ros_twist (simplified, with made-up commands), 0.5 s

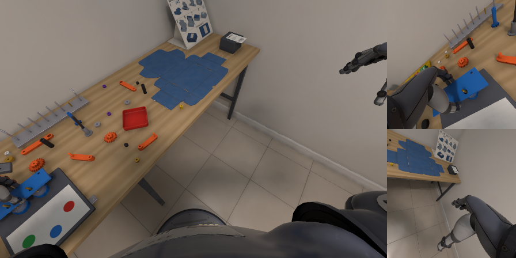R 379 -479 1129, 0 0 -100, 100 0 0, 96, tips 15 -12 123, 21 106 124, 4 106 125, -13 107 122, -28 104 102. L 305 530 872, -3 -1 -100, -71 -71 2, 51, tips 15 -13 125, 24 -79 125, 7 -79 125, -10 -43 56, -22 -42 51. Base. Camera 120 -10 1396, 55 -8 -83, -14 -99 0

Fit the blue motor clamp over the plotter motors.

right_twist: {linear: {x: 0.000, y: 0.000, z: 0.000}, angular: {x: 0.00, y: 0.00, z: 0.00}}
right_gripper: {position: 0.096}
right_thumb: {thumb_x: 0.000, thumb_y: 0.000, thumb_z: 0.000}
right_index: {index_x: 0.000, index_y: 0.000, index_z: 0.000}
right_middle: {middle_x: 0.000, middle_y: 0.000, middle_z: 0.000}
right_ring: {ring_x: 0.000, ring_y: 0.000, ring_z: 0.000}
right_little: {little_x: 0.000, little_y: 0.000, little_z: 0.000}
left_twist: {linear: {x: -0.002, y: 0.002, z: -0.006}, angular: {x: 0.00, y: 0.00, z: 0.00}}
left_gripper: {position: 0.037}
left_thumb: {thumb_x: 0.003, thumb_y: 0.000, thumb_z: 0.000}
left_index: {index_x: 0.000, index_y: 0.000, index_z: 0.000}
left_middle: {middle_x: 0.000, middle_y: 0.000, middle_z: 0.000}
left_ring: {ring_x: 0.000, ring_y: 0.000, ring_z: 0.000}
left_little: {little_x: 0.000, little_y: 0.000, little_z: 0.000}
cmd_vel: {linear: {x: 0.000, y: 0.000}, angular: {z: 0.000}}
